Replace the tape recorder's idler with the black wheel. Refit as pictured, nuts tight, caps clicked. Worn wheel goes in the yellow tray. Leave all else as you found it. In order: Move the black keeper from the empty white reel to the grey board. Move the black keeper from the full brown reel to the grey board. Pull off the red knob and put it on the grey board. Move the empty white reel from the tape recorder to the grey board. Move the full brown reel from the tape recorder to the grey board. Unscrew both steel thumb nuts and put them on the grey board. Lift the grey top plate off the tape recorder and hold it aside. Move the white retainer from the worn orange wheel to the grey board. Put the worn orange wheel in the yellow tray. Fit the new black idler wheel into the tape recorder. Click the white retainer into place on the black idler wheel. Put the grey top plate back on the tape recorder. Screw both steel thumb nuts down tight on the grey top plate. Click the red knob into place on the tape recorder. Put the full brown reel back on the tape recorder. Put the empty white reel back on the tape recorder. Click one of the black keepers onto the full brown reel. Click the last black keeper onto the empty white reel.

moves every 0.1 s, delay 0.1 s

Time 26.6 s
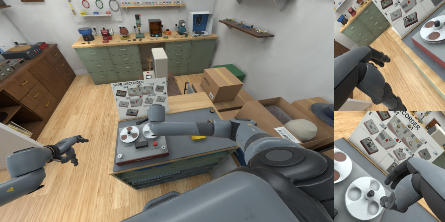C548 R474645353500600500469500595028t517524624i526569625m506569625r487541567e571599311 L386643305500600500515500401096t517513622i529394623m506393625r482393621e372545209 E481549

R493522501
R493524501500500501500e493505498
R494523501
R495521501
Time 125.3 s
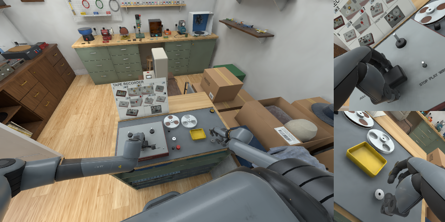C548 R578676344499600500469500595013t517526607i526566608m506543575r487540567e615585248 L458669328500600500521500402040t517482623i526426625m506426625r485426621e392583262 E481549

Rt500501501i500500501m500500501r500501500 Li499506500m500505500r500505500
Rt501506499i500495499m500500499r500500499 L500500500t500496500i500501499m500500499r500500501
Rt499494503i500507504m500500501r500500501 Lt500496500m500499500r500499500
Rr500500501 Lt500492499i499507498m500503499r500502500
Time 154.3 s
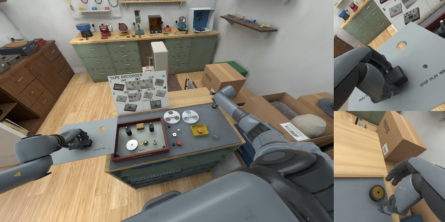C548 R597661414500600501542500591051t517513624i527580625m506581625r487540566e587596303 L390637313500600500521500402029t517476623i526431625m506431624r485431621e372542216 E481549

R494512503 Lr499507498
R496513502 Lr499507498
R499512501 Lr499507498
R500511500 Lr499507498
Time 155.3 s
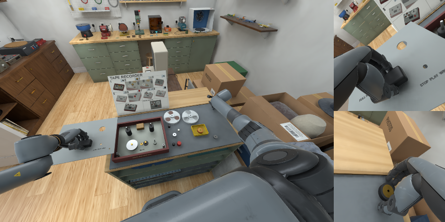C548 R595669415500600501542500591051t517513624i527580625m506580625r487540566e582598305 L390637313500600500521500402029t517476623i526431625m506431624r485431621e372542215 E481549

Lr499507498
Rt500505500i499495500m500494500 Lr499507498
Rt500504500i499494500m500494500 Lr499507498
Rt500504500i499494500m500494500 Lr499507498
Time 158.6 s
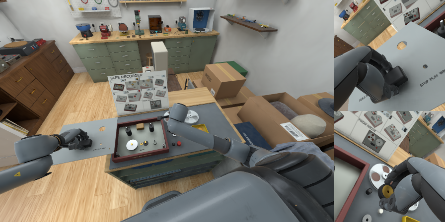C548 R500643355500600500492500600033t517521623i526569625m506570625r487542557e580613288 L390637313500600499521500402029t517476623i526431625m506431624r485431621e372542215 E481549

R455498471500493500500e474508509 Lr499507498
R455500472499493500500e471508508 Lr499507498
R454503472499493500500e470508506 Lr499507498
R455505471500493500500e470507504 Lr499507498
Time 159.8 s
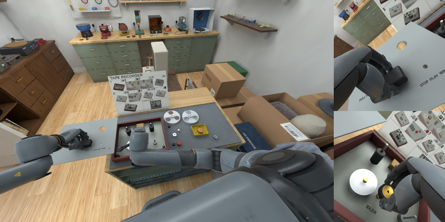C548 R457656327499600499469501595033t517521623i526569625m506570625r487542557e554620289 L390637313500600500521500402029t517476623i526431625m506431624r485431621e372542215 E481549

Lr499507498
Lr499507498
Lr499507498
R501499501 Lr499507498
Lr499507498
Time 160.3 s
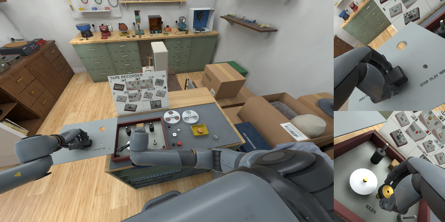C548 R457656327500600499469500595033t517521623i526569625m506570625r487542557e554620289 L390637313500600500521500402029t517476623i526431625m506431624r485431621e372542216 E481549

Lr499507498
Lr499507498
Lr499507498
Lr499507498
Re500497502 L501498499r499507498
R500500499e501493501 Lr499507498e499497501
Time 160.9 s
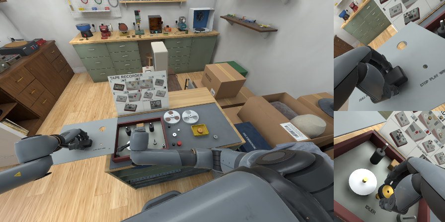C548 R457656327500600499469500595033t517521623i526569625m506570625r487542557e554620290 L390638313500600500521500402029t517476623i526431625m506431624r485431621e372542216 E481549

Re501489499 Lr499507498e499495504
Re501486498 L500498500r499506498e499493505
Re501484497 Lt508451474r499507498e499492506
Re501484497 Lr499506498e499492506
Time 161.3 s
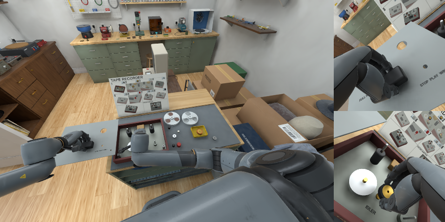C548 R457662327500600499469500595033t517521623i526569625m506570625r487542557e554620289 L390644313500600500521500402029t517476623i526431625m506431624r485431621e372545218 E481549

Re501484497 Lr498506498e499493505
R501499500e500485498 Lr498506498e499493504
Re500487498 L501497499r498506499e499494503
Re500490499 Lr498506499e500496501
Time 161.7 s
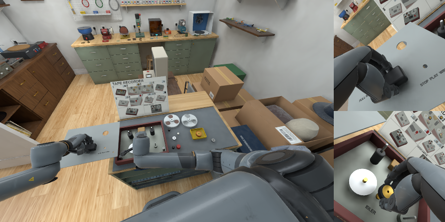C548 R457669328500600499469501595033t517521623i526569625m506570625r487542557e554620288 L390651313500600500521500402029t518476623i526431625m506431624r485431621e371549220 E481549

Li497532486r498506499
Lr498506498
Lr498506498
Lt507451474r498506498
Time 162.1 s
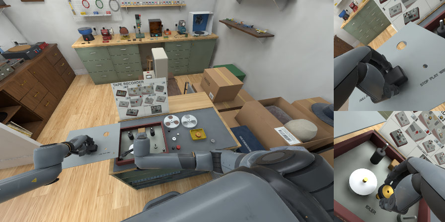C548 R457670327500600499469500595033t517521623i526569625m506570625r487542557e555620288 L390652313500600500521500402029t518476623i526431625m506431624r485431621e371550221 E481549

Lr498506499
Lr498506499
Lr498506499
R501502499501501500500 Lr498507498
R501504499 Lr498507498
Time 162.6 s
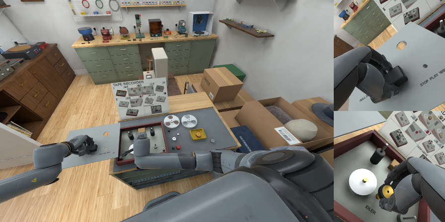C548 R457670328500600500469500595033t517521623i526569625m506570625r487542557e554621288 L390652313500600500521500402029t518476623i526431625m506431624r485431621e371550221 E481549

R500505499 Lr498507498
R500504499 Lr498506498
R501505499 Lr498506498
R501505500 Lr498506498
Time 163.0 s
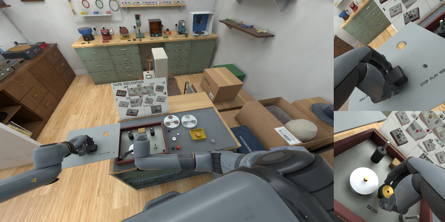C548 R457673327500600500470500595033t517521623i526569625m506570625r487542557e554621287 L390652313500600500521500402029t518476623i526431625m506431624r485431621e371550221 E481549

R501505500 L501497500r498506499
R501499500 L501498500r498506499
Lr498506499
Lr498507498
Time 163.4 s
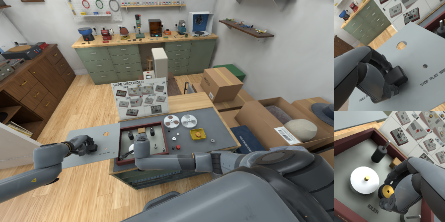C548 R457673328499600500470500595033t517521623i526569625m506569625r487542557e554621287 L390652313500600500521500402029t518476623i526431625m506431624r485431621e371550221 E481549

Lr498507498
Lr498507498
Lr498506498
Lt506451474r498506498
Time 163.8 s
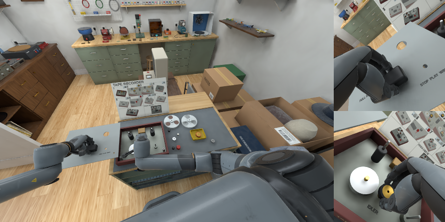C548 R457673327500600500470500595033t517521623i526569625m506569625r487542557e554621287 L390652313500600500521500402029t518476623i526431625m506431624r485431621e371550221 E481549

R501494499 Lr498506498
R501489499 Lr498506499
R501491500 Lr498506499
Lr498506498
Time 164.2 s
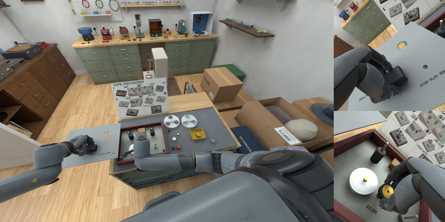C548 R457670327499600500470500595033t517521623i526569625m506569625r487542557e555621287 L390652313500600500521500402029t517476623i525431625m506431624r485430621e371550220 E481549

Lr498507498
R500499499 Lr498507498
Lr498506498
R500501499 Lr498506498
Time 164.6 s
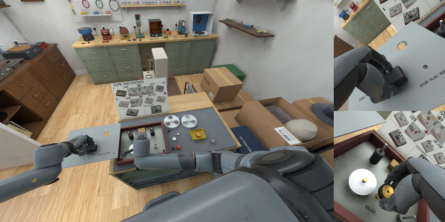C548 R457670327500600500470500595033t517521623i526569625m506569625r487542557e554621287 L390652313500600500521500402029t516476623i525431625m506431624r485430621e371550221 E481549

R500504499500500501500 Lt508451474r498506498
R500505499 Lr498506499
R501505500 Lr498506499
R501505500 Lr498506499
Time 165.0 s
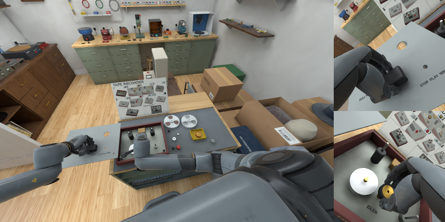C548 R457672327499600500470500595033t517521623i526569625m506569625r487542557e554621287 L390652313500600500521500402029t517476623i526431625m506431624r485430621e371550221 E481549

R501505499 Lr498506498
R500505499 Lr498506498
R501506499 Lr498506498
R501506499 Lr498506499
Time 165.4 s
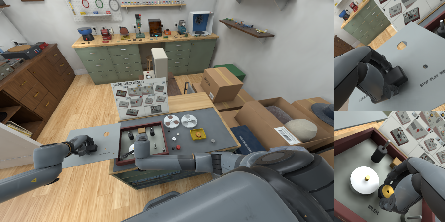C548 R457675327499600500470499595032t517521623i526569625m506570625r487542557e554621286 L390652313500600500521500402029t517476623i526431625m506431624r485431621e371550221 E481549

R500505499 Lr498506499
R500505499 Lr498506499
R501505499 Lr498506498
R501505499 Lr498506498
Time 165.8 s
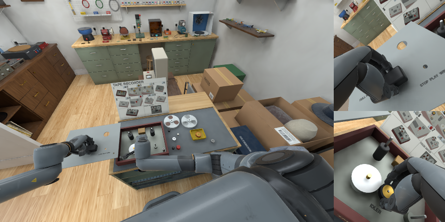C548 R457677327499600500470500595032t517521623i526570625m506570625r487542557e554621286 L390652313500600500521500402029t517476623i526431625m506431624r485430621e371550221 E481549

R500505499 Lr498506498
R500503499 Lr498506499
Lr498506499
Lr498506499
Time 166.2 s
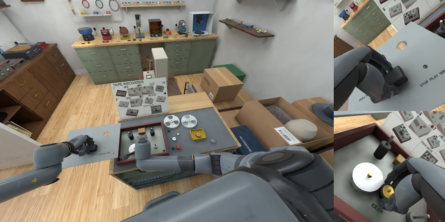C548 R457679328499600500470500595032t516521623i526570625m506570625r487542557e553622286 L390652313500600500521500402029t517476623i526431625m506431624r485430621e371550221 E481549

Lr498506498
Rt501511498r500501499 Lr498506498
Rt500505499i500497499m500497499 Lr498506498
Rt500499500i500501500m500501500r500499500 Lr498506499
Rr500499501 Lr498506499
Rt500498500i500502500m500502500 Lr498506499
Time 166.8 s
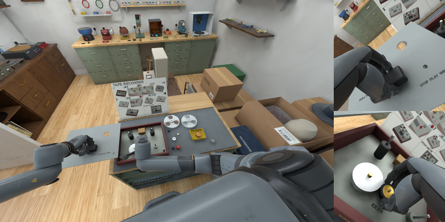C548 R457679327499600500470500595035t516520623i526571625m506571625r487542557e554622286 L390652313500600500521500402029t517476623i526431625m506431624r485430621e371550221 E481549

R501496499500499500500t500498500i500502500m500502500 Lr498506498
R501490499t500496500i500503500m500503500 Lr498507498
R501484500t501494500i501508500m500509500r500499504 Lr498506498
R501480500t501496500m500507500r500499505e501497505 Lr498506499
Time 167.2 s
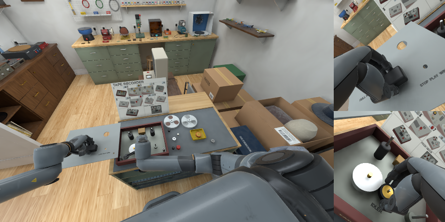C548 R457676327499600500469500595040t516517623i526573625m506574625r487542557e554621286 L390652313500600500521500402029t517476623i526431625m506431624r485431621e371550221 E481549

R501480500r500499505e501497506 Lr498506499
R500482500i500501500r500500506 Lr498506499
R500488500 Lr498507498
R500495499m500499500r500500503 Lr498507498
